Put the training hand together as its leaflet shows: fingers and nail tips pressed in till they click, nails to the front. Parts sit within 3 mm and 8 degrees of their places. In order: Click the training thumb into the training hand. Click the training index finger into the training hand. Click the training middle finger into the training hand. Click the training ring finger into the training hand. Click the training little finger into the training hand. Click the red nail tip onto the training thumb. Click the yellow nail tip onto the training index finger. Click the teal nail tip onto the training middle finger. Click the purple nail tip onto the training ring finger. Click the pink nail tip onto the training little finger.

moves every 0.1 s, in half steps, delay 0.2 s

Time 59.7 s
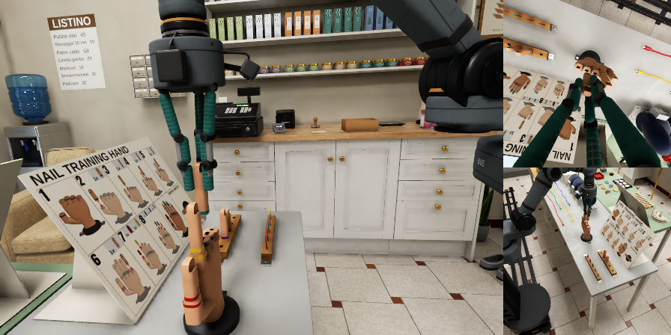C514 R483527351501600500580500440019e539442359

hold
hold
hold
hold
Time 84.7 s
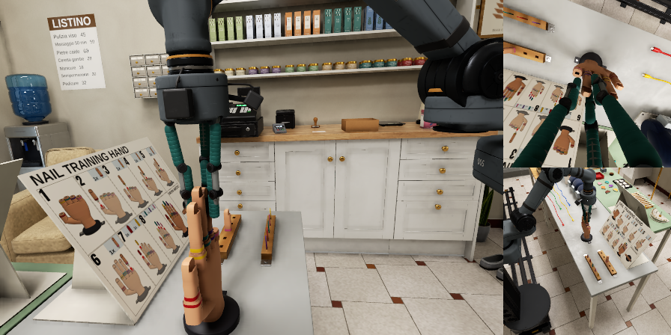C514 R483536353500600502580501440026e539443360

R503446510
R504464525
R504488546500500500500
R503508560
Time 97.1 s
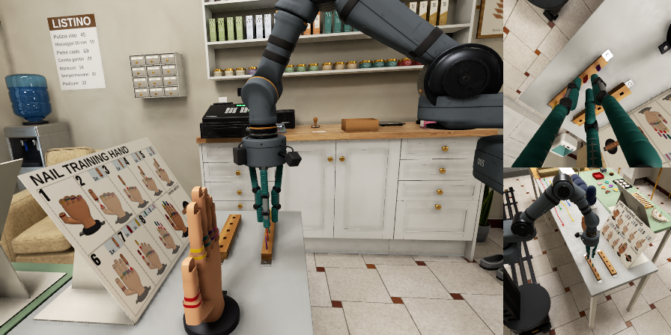C514 R510569408500600500488500401025e541447396

R499508498500500500492
R497518499
R497528499
R498530501
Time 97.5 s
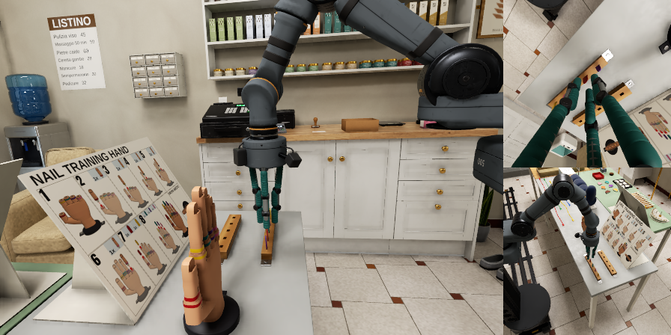C514 R510570408500600500488500401025e541447396

R500524500
R500514500
R500506500500500500477
R500502500
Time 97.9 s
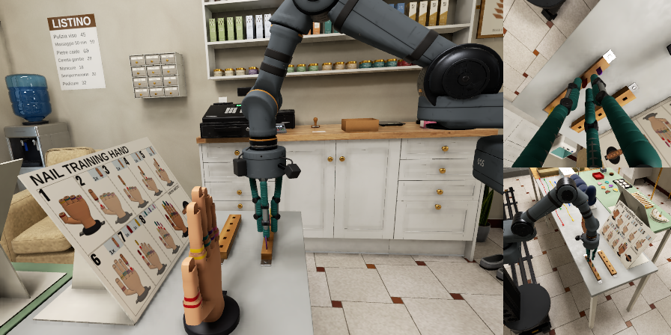C514 R510576408500600500488500401021e538451397

R500502500
hold
hold
hold
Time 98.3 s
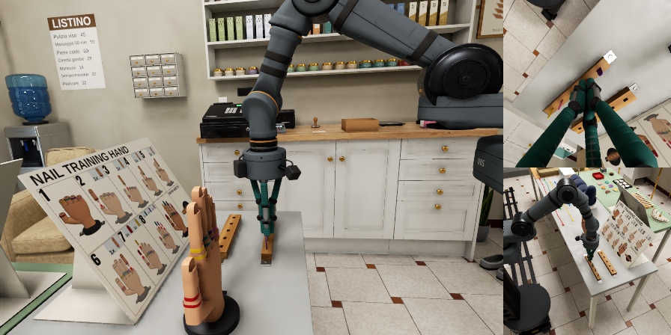C514 R510576408500600500487500401003e538452397

hold
R499486498
R496468497
R489450488
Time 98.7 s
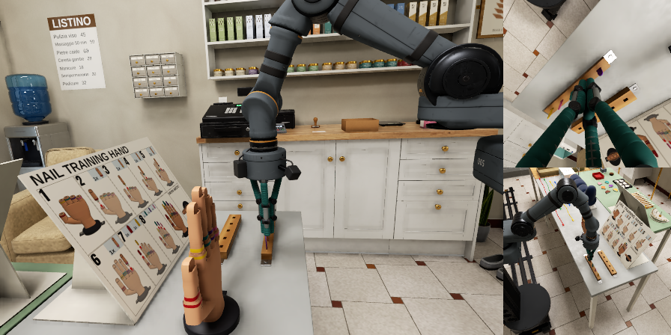C514 R510576408500600500487500401003e538452397

R486438474
R482436453
R479438436
R479442418
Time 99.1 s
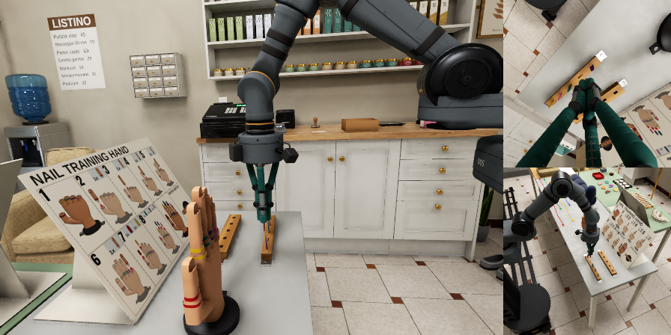C514 R507565404500600500488500401003e542446393

R482448407
R484454399
R486458398
R485460397
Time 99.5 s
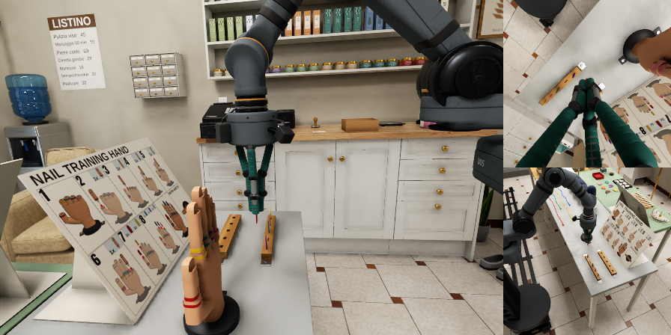C514 R503552386500600500487500401003e545439380

R484462395
R482466394500498500500
R480466395
R477468399
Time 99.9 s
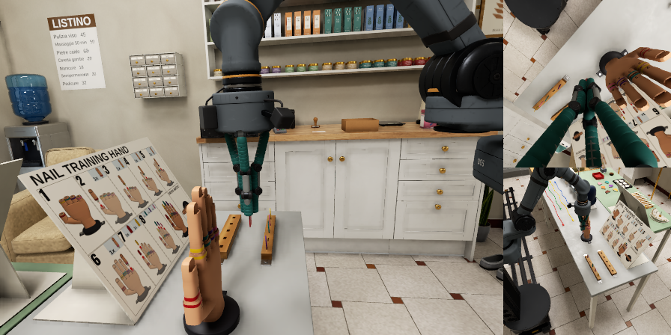C514 R500543363500600500488500401003e548435366

R471472404
R465478414
R459482424
R453490441
